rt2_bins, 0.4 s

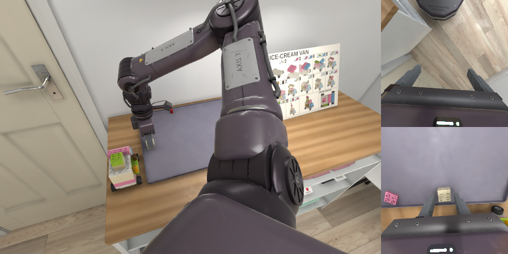R 447 -417 42, 0 0 -100, -73 69 1, 44. L 504 89 140, 0 0 -100, 0 100 0, 110. Base. Head -63 43. Camera 93 -76 545, 33 -65 -69, -89 -45 0

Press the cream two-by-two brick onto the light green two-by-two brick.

0 128 128 116 128 128 128 152 128 128 128 128 128 128 0 128 128 128 128 128
